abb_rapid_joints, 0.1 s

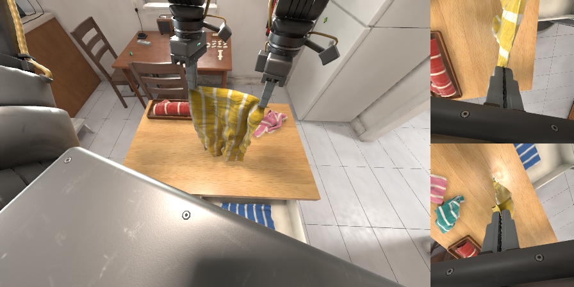R joints 130 -3 -108 90 -69 48 93, 447 17 1253, -13 0 -99, -99 -2 13, 2. L joints 138 29 -120 112 -72 43 -100, 442 230 1253, -13 0 -99, -99 -4 13, 2. Torso joints 838. Base. Camera 114 26 1520, 50 20 -84, 37 -93 0
T_ROB_R: MoveAbsJ [130.5,-3.1,-108.3,89.6,-68.5,48.2,93.0], vmax, fine, tool0;
T_ROB_R: g_MoveTo 1.9;
T_ROB_L: MoveAbsJ [137.5,28.8,-119.7,112.4,-72.5,43.4,-100.3], vmax, fine, tool0;
T_ROB_L: g_MoveTo 2.0;
Set_torso [837.6];
Set_base [0.0,0.0,0.0];

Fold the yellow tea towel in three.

T_ROB_R: MoveAbsJ [130.5,-3.4,-107.3,89.7,-69.0,48.6,94.6], vmax, fine, tool0;
T_ROB_R: g_MoveTo 0.0;
T_ROB_L: MoveAbsJ [137.9,29.2,-120.4,112.2,-73.0,43.8,-103.4], vmax, fine, tool0;
T_ROB_L: g_MoveTo 0.1;
